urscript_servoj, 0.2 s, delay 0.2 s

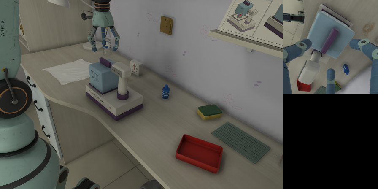R joints 10 -2 101 2 70 12, 395 -60 269, 0 1 -100, 93 -38 0, 79, tips 0 -48 147, 41 24 147, -41 24 147. Torso joints 156. Base. Camera -313 -579 587, 76 35 -55, 44 -90 4
servoj([0.1664, -0.0270, 1.7592, 0.0421, 1.2175, 0.2115])
rq_move(113)
set_thumb([0.000, -0.048, 0.147])
set_index([0.041, 0.024, 0.147])
set_middle([-0.041, 0.024, 0.147])
set_torso([0.156])
set_base([0.000, 0.000, 0.0000])

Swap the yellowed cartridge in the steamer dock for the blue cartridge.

servoj([0.1663, 0.0062, 1.8341, 0.0349, 1.1135, 0.2104])
rq_move(178)
set_thumb([0.000, -0.027, 0.147])
set_index([0.024, 0.014, 0.147])
set_middle([-0.024, 0.014, 0.147])
set_base([0.000, 0.000, -0.0001])
